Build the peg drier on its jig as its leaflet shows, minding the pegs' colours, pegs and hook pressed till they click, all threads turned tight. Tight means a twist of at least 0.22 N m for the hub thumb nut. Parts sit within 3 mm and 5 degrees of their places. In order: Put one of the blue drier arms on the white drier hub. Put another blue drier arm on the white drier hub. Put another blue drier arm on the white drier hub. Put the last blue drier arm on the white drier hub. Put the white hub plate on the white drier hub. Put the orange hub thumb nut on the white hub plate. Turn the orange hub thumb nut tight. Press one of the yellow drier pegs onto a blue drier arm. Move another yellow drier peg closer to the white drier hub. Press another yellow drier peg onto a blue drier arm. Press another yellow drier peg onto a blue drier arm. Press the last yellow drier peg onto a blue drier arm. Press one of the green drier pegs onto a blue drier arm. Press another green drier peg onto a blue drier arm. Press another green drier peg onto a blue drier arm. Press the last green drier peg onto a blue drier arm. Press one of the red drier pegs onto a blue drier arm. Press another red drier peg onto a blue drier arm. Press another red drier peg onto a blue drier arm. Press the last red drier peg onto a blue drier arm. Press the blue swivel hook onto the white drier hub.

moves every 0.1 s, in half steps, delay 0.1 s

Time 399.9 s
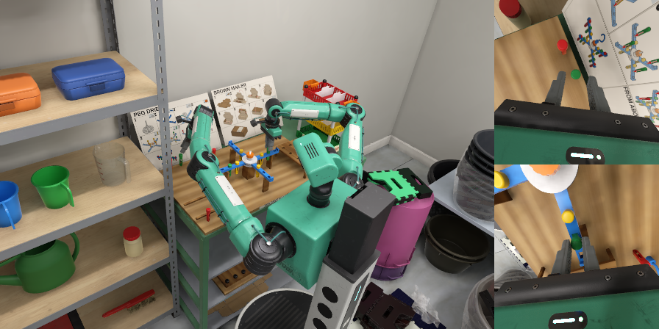C536 R546757632500600500452501588017e638708640 L445763630455589496491500600034e476715538

R501528498
R501518498
R501516498
hold
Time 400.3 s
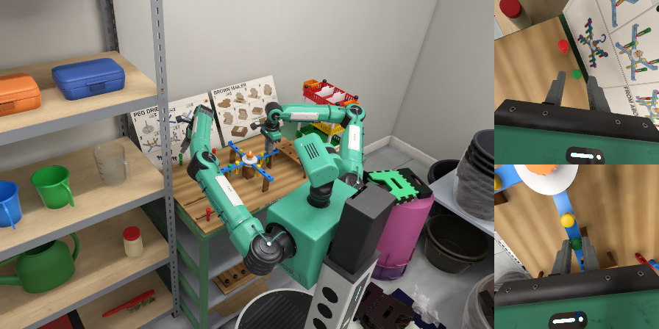C536 R546760632500600500453500588017e639709641 L445763629455589496491500600034e476715538

hold
R501506498 L503498499
R501498498 L504502500
L498514499
L489524496
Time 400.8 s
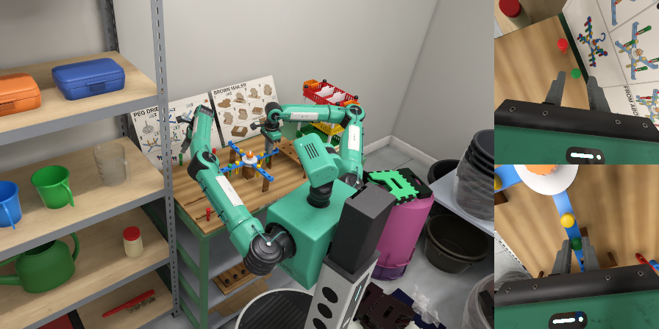C536 R546760632500600500452500588017e638710641 L445763630455589496491500600034e477715539

L485526494
L487522495
L491516495
L495508496
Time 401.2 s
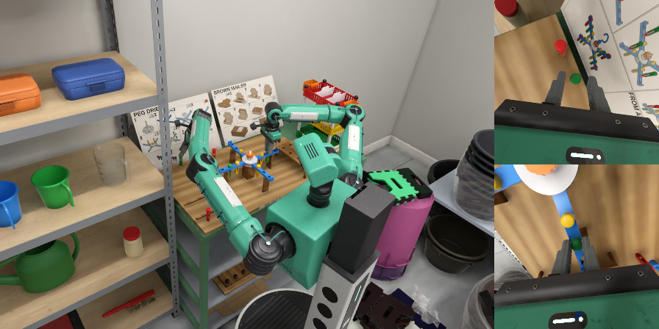C536 R546760632500600500452500588017e639710641 L442769630455589496491500600034e475718538

L499504497
hold
hold
R501496496500500500511 L501498496500500500466
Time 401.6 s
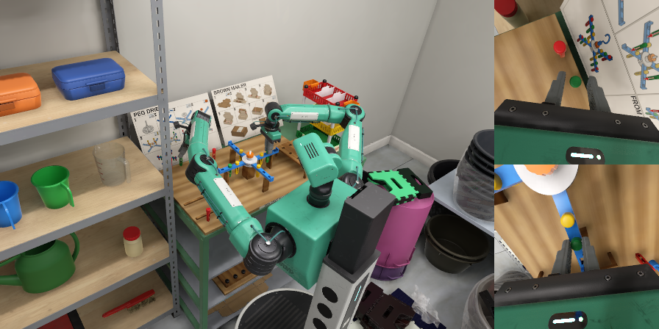C536 R546760632500600500452500588017e639710641 L442770630455589496491500600034e475719538

hold
hold
R499498497 L500498496
R499488497502500501506 L502488494
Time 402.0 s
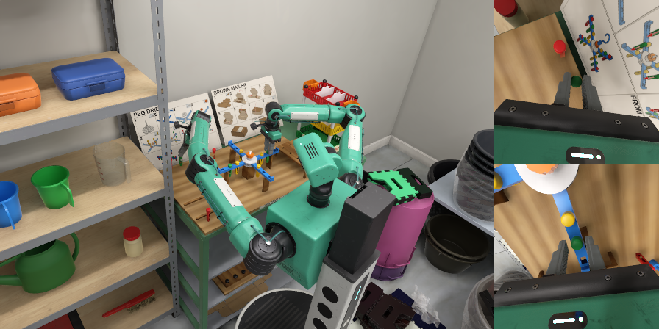C536 R546760632500600499452500588028e639709641 L442770630455589496491500600017e475719538

R500468500 L507470494502502501500
R505460508500496500500 L521458489502506501500
R511468526500490500500 L544458481500512500500
R515480538500486500500 L564460473500516500500
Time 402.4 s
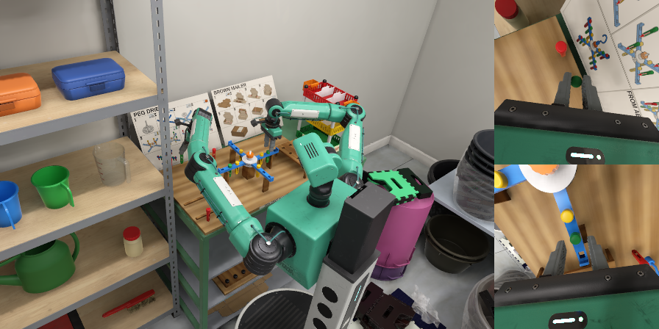C536 R546755633500600500451500587034e639708640 L444765629455589497493500600017e474715536

R516490541500486500500 L581460469500520500500
R514496531502490501500 L588460465499522497500e487452467
R508498514 L593462465499524497500
L593462465500524500500
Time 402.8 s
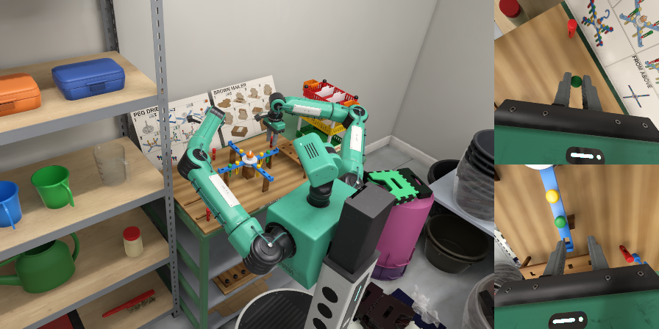C536 R549753642499600500443500582034e642710640 L462756622455589505510500600017e468702526

L591462464500524500500
R499498497 L591460464499522497500
L593460465499522497500
L593462465498524499500
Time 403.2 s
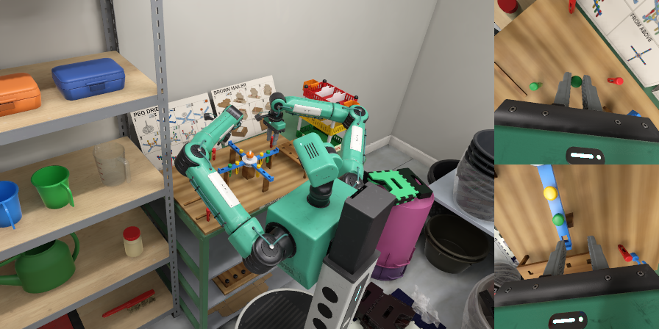C536 R549753642499600500443500582034e642710640 L482748615456589513527500596017e469694521

L593462465498524499500
L593466465500524500500
L595476464500524500500
L598486463500524500500
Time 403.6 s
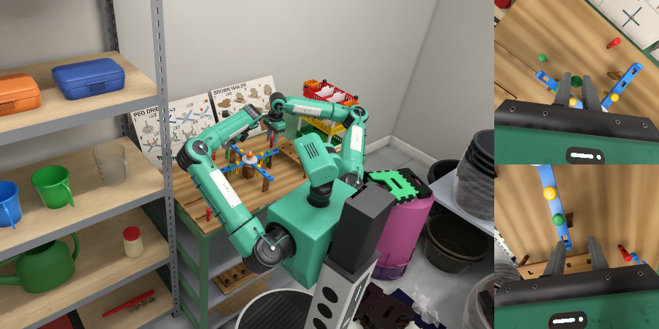C536 R549753642499600500443499582034e642710640 L499741609458589519542500591017e471689520

L598492463500526500500
L599496461499526497500e523484507
L599498461499524497500
L591498464500522500500
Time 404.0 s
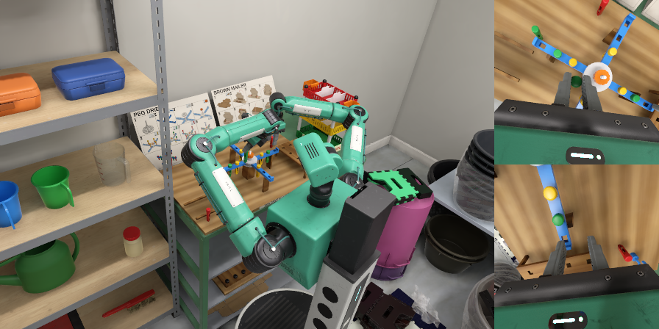C536 R549753642499600500443500582034e642710640 L523739600464589527560500580017e476684520

L580502471500520500500
L558510477500516500500
L534522485
L512520492501504498500
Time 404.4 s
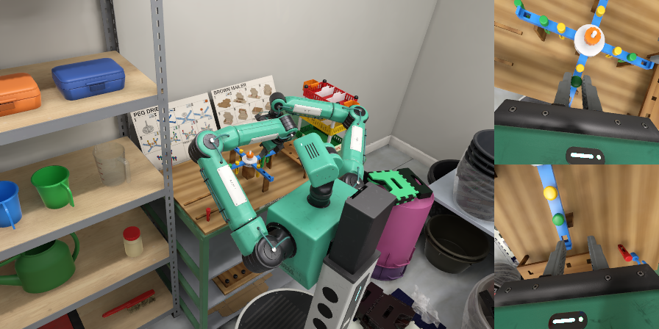C536 R549753642499600500443499582034e642710640 L537740595467589532570500571017e480683522

L503510497
hold
hold
hold
